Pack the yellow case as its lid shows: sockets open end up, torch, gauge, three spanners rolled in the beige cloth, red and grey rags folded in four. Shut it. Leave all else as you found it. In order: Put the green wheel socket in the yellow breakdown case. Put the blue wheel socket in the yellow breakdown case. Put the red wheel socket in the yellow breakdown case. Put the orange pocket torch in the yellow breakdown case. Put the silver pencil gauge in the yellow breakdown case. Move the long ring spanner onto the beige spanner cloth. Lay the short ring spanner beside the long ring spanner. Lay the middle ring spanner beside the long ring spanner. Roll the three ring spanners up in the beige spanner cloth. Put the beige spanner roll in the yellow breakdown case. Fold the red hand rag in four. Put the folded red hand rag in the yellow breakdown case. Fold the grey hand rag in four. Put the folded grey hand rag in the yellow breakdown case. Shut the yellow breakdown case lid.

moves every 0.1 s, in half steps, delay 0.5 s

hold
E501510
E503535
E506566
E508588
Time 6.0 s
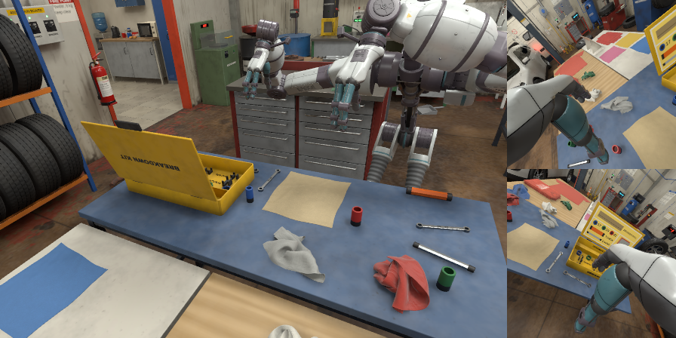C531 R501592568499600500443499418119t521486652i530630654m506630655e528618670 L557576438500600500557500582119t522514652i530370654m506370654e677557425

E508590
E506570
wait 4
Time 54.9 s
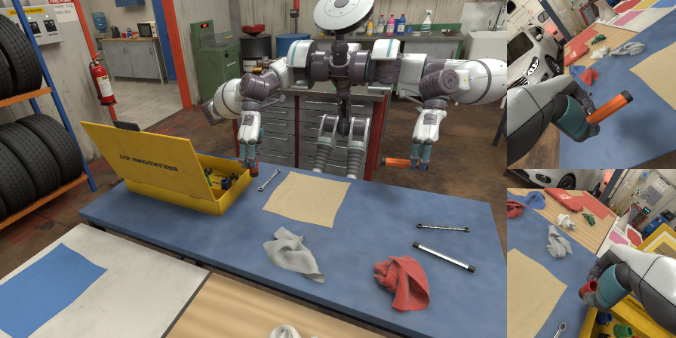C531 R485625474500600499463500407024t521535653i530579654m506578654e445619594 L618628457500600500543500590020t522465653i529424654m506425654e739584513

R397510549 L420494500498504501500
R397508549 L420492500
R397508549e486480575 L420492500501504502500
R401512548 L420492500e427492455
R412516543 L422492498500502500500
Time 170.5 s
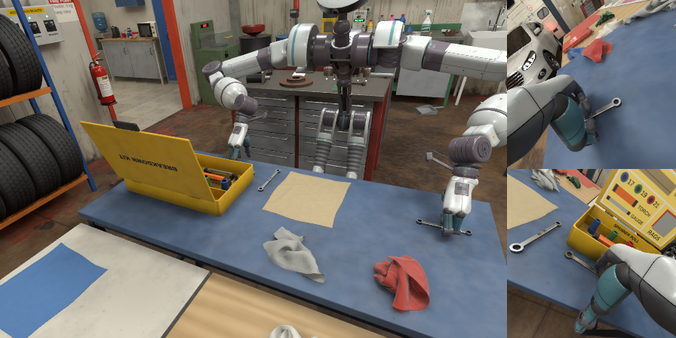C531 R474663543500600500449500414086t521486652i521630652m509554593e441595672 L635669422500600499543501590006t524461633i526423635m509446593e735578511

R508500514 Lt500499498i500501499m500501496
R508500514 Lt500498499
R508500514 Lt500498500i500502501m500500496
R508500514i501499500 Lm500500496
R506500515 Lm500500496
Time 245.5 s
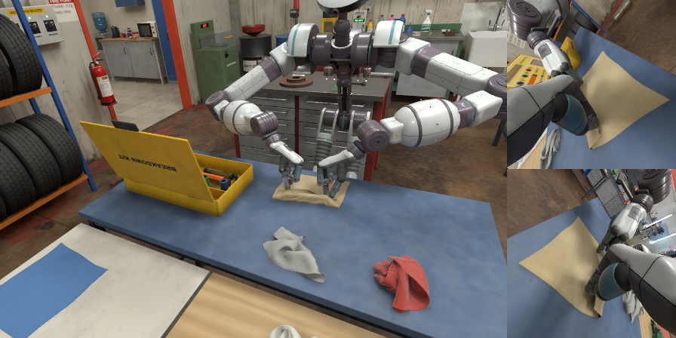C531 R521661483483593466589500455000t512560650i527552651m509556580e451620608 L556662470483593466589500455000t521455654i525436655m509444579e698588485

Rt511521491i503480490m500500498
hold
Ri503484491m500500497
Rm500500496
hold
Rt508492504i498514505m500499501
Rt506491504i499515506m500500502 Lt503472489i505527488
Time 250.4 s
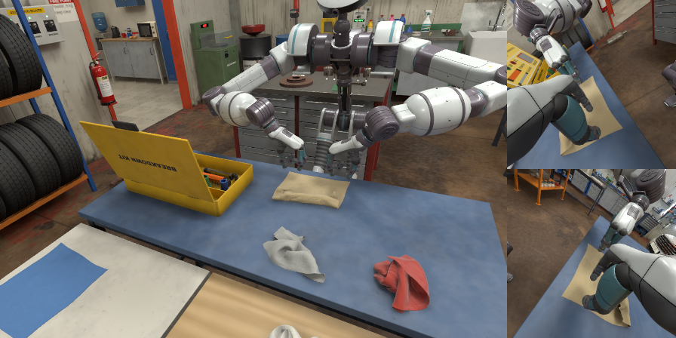C531 R529653507500600500589500455023t521528653i522589655m508554593e447614611 L571654489500600500590500455023t521472653i522412655m509446593e704582487

R500522500 L502522499
R500516500 L499514498
R500512500 L500510500
R500508500 L500508500
R500506500 L500506500
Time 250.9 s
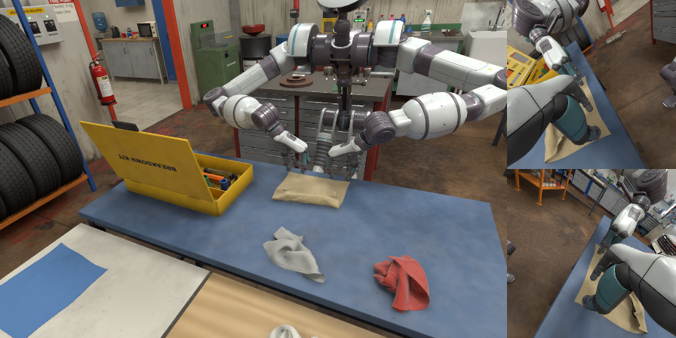C531 R532660511500600500589500455023t521528653i522589655m508554593e448617614 L573661494500600500589500455023t521472653i522412655m509446593e705584488

hold
Rt500499501
hold
hold
R502506499t500503500i500497500 L498506501t500495500i500503500
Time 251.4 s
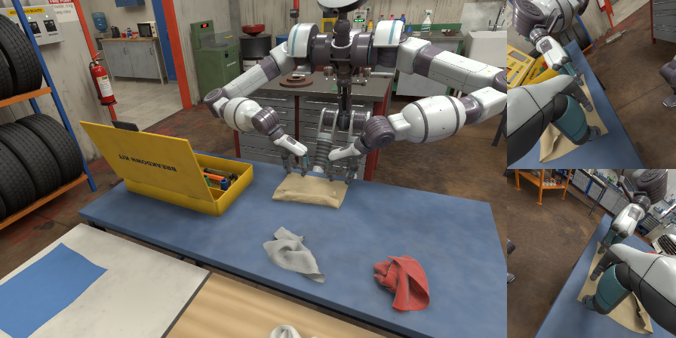C531 R532663511500600500589500455023t521528653i522589655m508554593e448618615 L573664494500600500590500455023t521472653i522412655m509446593e704586488

R503506498t500505500i500496500 L496506501t500494500i500505500
R505506496 L494506502e494494495
R506506495t500505500i500496500 L494506502t501495500i501505500e494494495
R506506495t500505500i500496500 L494506502t501496500i501505500e498498497
R506506495t500505500i500496500 L497506502t500496500i500505500
R505506496t500505500i500496500 L497506502t500496500i500505500
R505506496t500505500i500496500 L495506504t500496500i501505500
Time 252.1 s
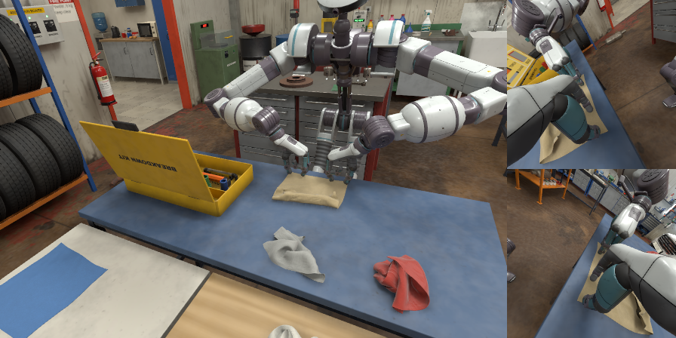C531 R533663511500600500589500455020t521530653i522586655m508554593e448618614 L572664494500600500590500455018t521469653i522414655m509446593e704586488

R506506495t501505500i501496500 L495506504t500496500i501506500
R506508495t501506500i501495500 L495506504t500496500i501506500
R506508495t501506499i501496500 L497506502t500496500i501505500
R505506496t500506499i500496500 L496506501t500496500i501506500
R505506496t500505500i500496500 L496506501t500496500i501506500
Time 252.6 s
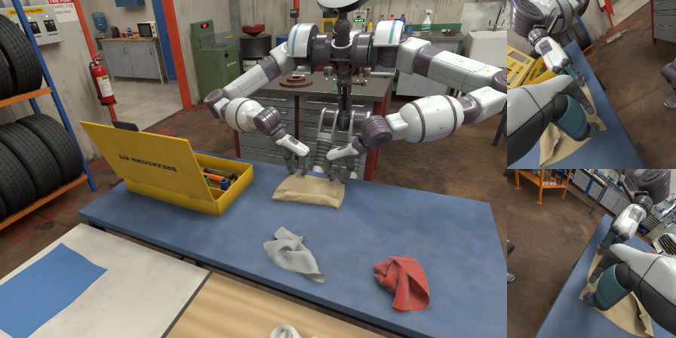C531 R534663511500600500589500455012t521535654i523581655m508554593e449619613 L571664494500600500590500456010t521463653i523420655m509446593e703586487

R505506496i500496500 L497506502t500495500i501506500
R505506496t500503500i500496500 L497506502t500495500i501506500
R505506496t500505500i500496500 L497506502t500495500i501506499
Rt500505500i500496500 Lt500495500i501506499
R502506499t500505500i500496500 Lt500498499i500503499
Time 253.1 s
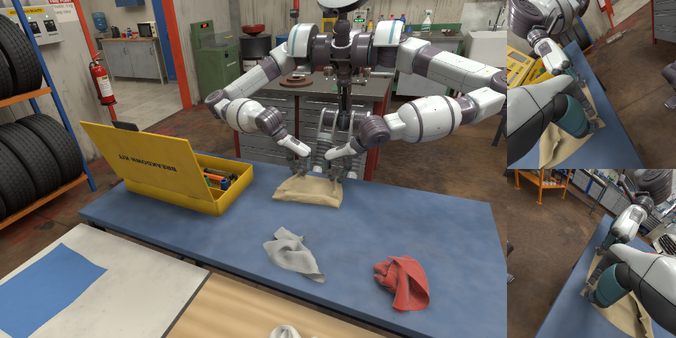C531 R535663510500600500589500455002t521542653i524574655m508554593e450619612 L569664495500600500590500456000t521458653i524428655m509446593e702586487

Rt501505500i501495500 Lt501493497i501509497m500500498
Rt501501499i501494499 Lt501487495i502514495m500501496
Ri501495499 Lt502484495i503517494
Rt501509498i501492498m500500499 Lm500500496
Rt502515496i502488496m500500496 Lm500500496
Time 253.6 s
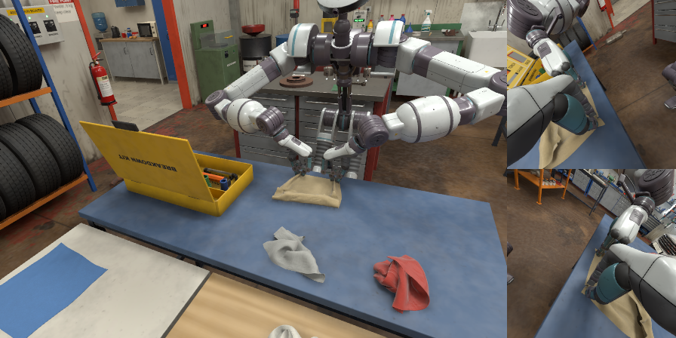C531 R536663509500600500589500455000t521547654i524569655m508554593e450620611 L568663496500600500590500456000t521454654i525433656m509446593e701586486

Rt502520494i502484494 Lm500500496
R498504497t502520494i503483494m500500496 L499502498m500500496
R496498495t502521494i503483494m500500496 L498498497m500500496
R496488491m500500496 L498490494m500500496
R494478489m500500496 L497480492m500500496
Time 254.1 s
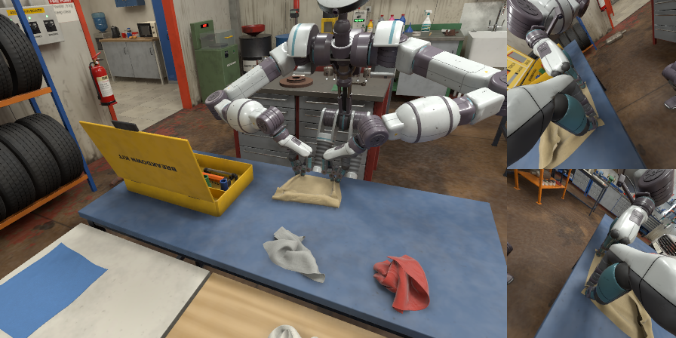C531 R537663509500600500589500455000t521547654i525566656m508554591e450620611 L568664496500600500590500455000t521454653i525435655m509446587e701586486

R494470489t502521493m500500496 L496474491m500499497
R494468489m500500496 L494472489
R495468486m501500496e495480484 L494472489m500498499
R495468486m500501497 L494472489m500499499
R494466485 L493472488
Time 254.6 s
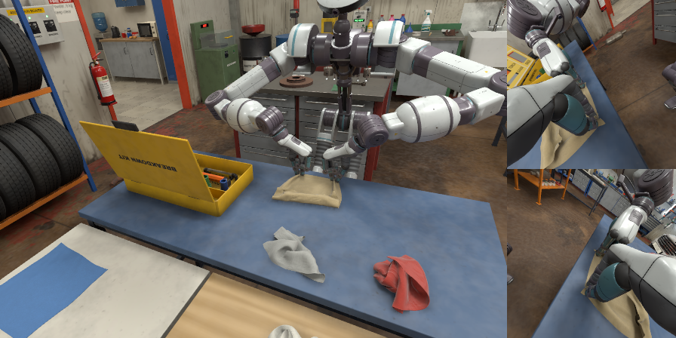C531 R536660508500600500589500455000t521547655i525566655m508554585e450619610 L568662495500600500590500455000t521454653i525435655m509446581e700585486

R491466482m500501499 L491470484
R487464475 L489468478e490484493
R485466469 L487468472e486480491
R483464463 L486468468
R480464460 L485468466
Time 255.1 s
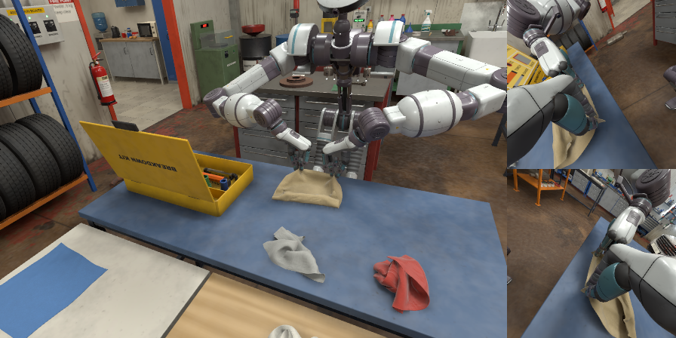C531 R534653505500600500589500455000t521547655i525566655m509555579e449616607 L567655492500600500589500455000t521454653i525435655m509444579e700584485

R480464460 L484466465
R480462460 L483466463
R481466457 L483468463
R479468456 L481472462
R478476454 L482478459
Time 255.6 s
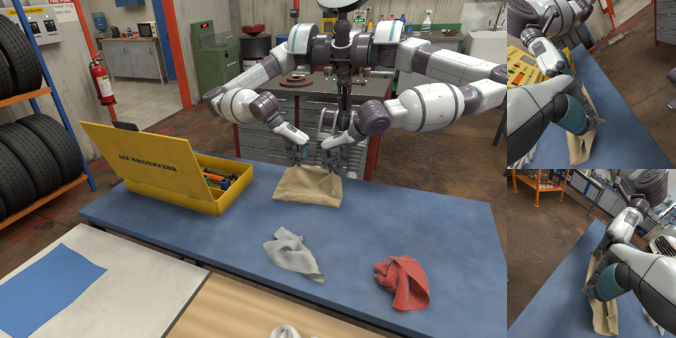C531 R530643497501600500589499455000t521547655i525566655m509556579e450611600 L563646485500600500589500455000t521454653i525435655m509444579e696579483

R477482449 L481482457e474492489
R476486448 L481486454e474490489
R476488448e513482463 L480488453e473494490
R477488449 L480490453e470496490
R477494449500500503500 L481494454
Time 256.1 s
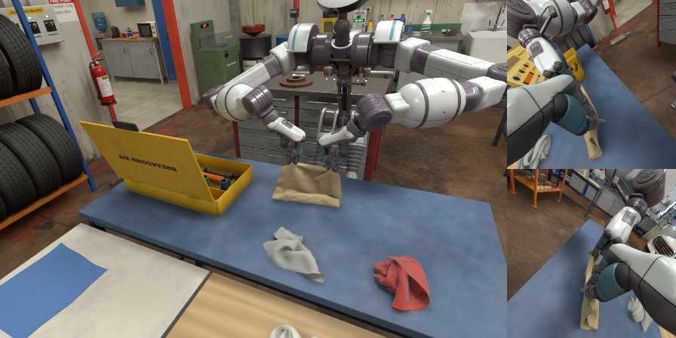C531 R525634486501600500589499455000t521547655i525566655m509556579e452608591 L558638475500600500589500455000t521454653i525435655m509444579e691578481

R480506450 L481506457
R479512448 L482512456
R480522450 L482518456
R479524451 L482520456
R480526453 L481522457e468508494
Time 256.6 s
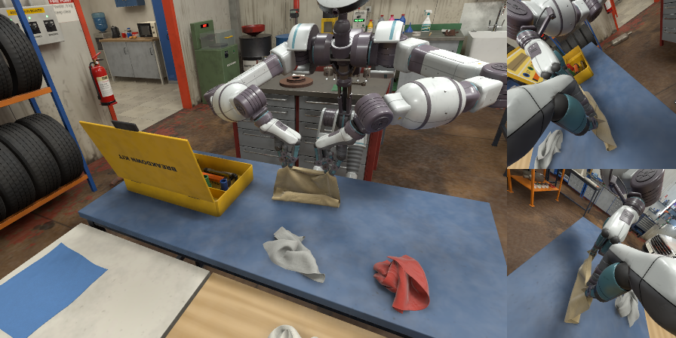C531 R519631473500600500590500455000t521547655i525566655m509556579e456604581 L553635463500600500589500455000t521454653i525435655m509444579e683577478

R481526454 L482522459e468506494
R483528458 L485524464e471508494
R486530461 L487528470e475514496
R488530467 L490528473e482514499
R490530473 L491528477e482514499
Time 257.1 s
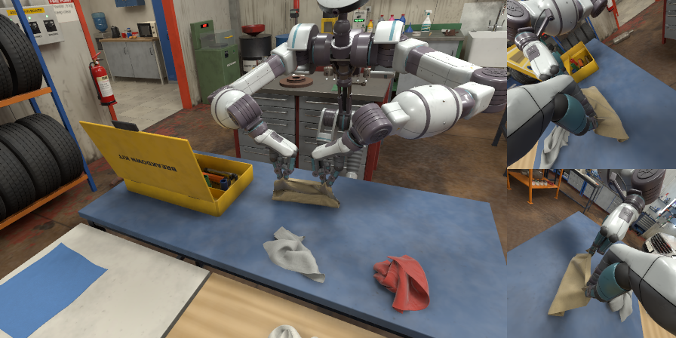C531 R514636460500600501590500456000t521547655i525566655m509556579e461605573 L549640452500600500589500455000t521454653i525435655m509444579e675580476

R491534477 L492530479e482514499
R491532477 L492528479e482514499
R492532476 L493526480e482512499
R492530479 L495526484e486512501
R494522485 L496520488e490508500
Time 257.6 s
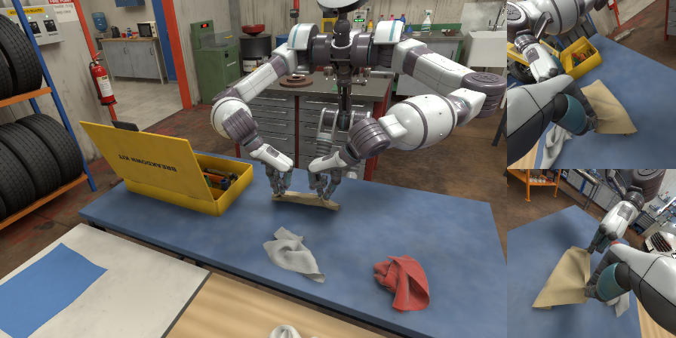C531 R511643451500600500590500456000t521547655i525566655m509556579e466605567 L545646445500600500589500455000t521454653i525435655m509444579e669582475

R497514490 L497512492
R498508494
L499500498
hold
hold
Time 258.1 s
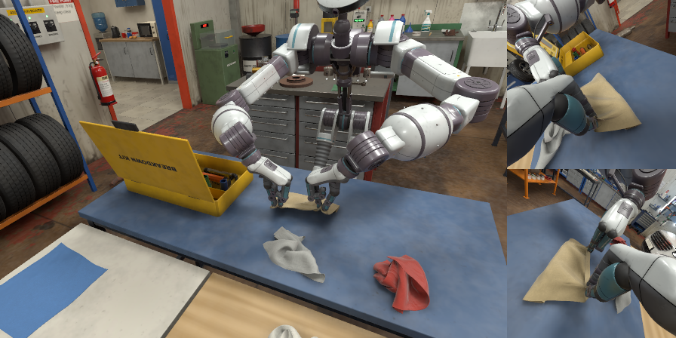C531 R508651445500600500590500455000t521547655i525566655m509556579e470607563 L544653440500600500589500455000t521454653i525434655m509444579e665585475

hold
hold
hold
hold
hold
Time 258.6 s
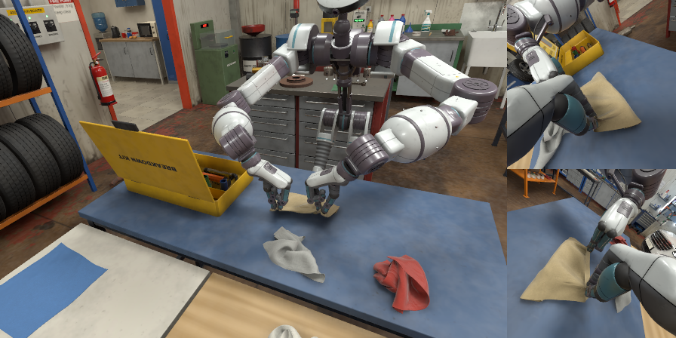C531 R508652444500600500590500455000t521547655i525566655m509556579e472607562 L543654439500600500590500455000t521454653i525435655m509444579e664586475

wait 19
R500504500 L500502500
R497508500 L499506498
R496514498 L498514497
R495520494 L496518495
R495524494 L497522492
R495526494 L497524492
R495524494 L497524492
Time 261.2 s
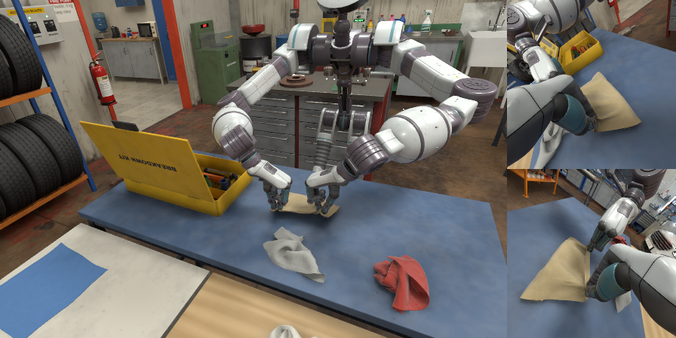C531 R508653444500600500590500455000t521547655i525566655m509556579e472608562 L543654439500600500590500455000t521454653i525435655m509444579e663587475

R494522495 L496520495
R495514496 L496514495
R498510497 L498510497
R499504498
hold
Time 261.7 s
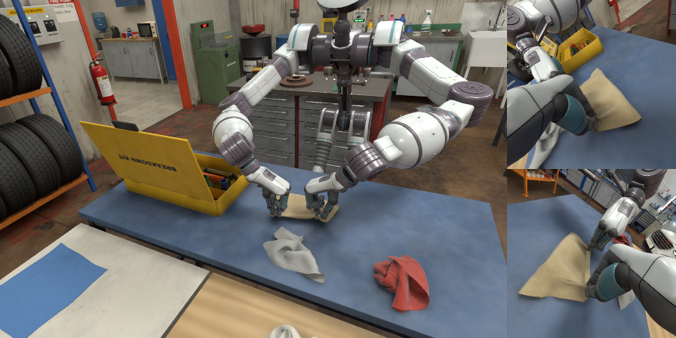C531 R507658443500600500590500455000t521547655i525566655m509556579e473609561 L542659438500600500589500455000t521454653i525434655m509444579e662589475

hold
hold
hold
hold
hold
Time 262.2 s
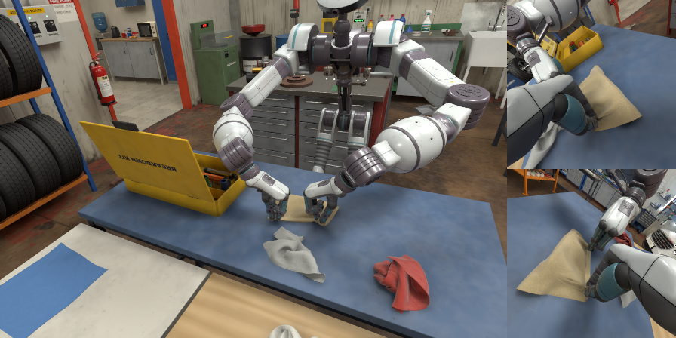C531 R506661442500600500590500455000t521547655i525566655m509556579e475610560 L542662437500600500590500455000t521454653i525434655m509444579e660591475

Rt502514495i502489496m500500503 Lt501490497i501509497m500501503
Rt501501498i499503499m500500507 Lt500501499i499495500m500500507
Rt501492499i498512501m500499513 Lt500508500i498486501m500503511
Rt501491499i498512499m500498510 Lt501509500i498483501m500501510
Rt501490500i499512499m500500507 Lt500508500i499490499m500500507
Rt500496500i500504499 Li500498499m500500503
Ri500501500 Lt500501500m500499502
Li500501500
